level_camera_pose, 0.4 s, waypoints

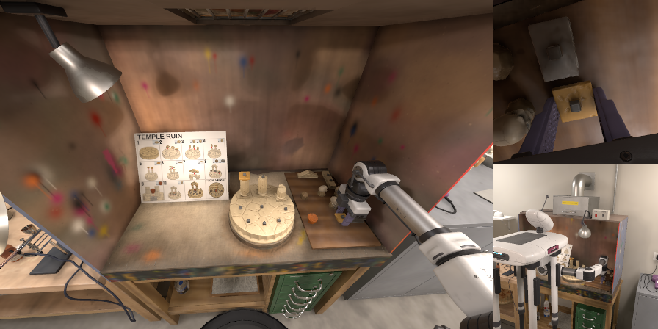R 363 530 382, 0 100 1, 0 1 -100, 39. Base. Head -2 36. Camera 1433, 0 59 80, 100 0 0
R591633346500600501500501400039 B500500500 E500500

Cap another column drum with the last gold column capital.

R588625347500600501501501400000
